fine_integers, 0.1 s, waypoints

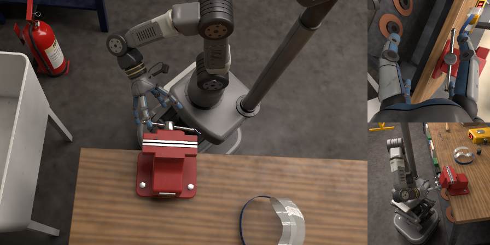R 258 -3 920, 14 83 -54, 69 31 66, 126, tips 0 -73 123, 72 0 123, 0 79 120, -72 0 123. Camera 529 250 1854, -31 -18 -93, -72 69 10
25817,-334,91996,-10547,-23443,-13537,12610,0,-7282,12309,7243,0,12326,0,7907,11960,-7242,0,12326

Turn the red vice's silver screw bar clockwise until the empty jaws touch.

26060,-599,90639,-10541,-23443,-13347,12183,0,-7253,12323,7235,0,12329,0,7072,12402,-7235,0,12329
